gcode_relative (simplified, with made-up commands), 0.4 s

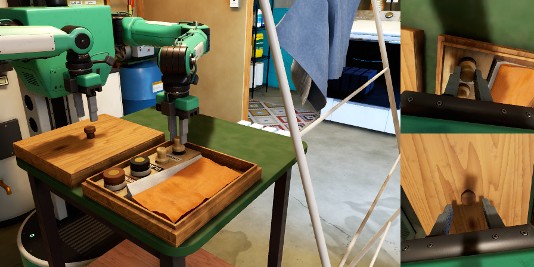R 420 -174 111, 1 1 -100, 100 0 1, 52. L 669 -64 68, 0 0 -100, 100 1 0, 24. Base. Camera 1243 -689 435, -58 72 -39, 78 62 -1

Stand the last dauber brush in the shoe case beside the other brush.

T2 G91 G1 X0.7 Y-0.2 Z-8.9 A0.0 B0.0 C0.0 S0.0
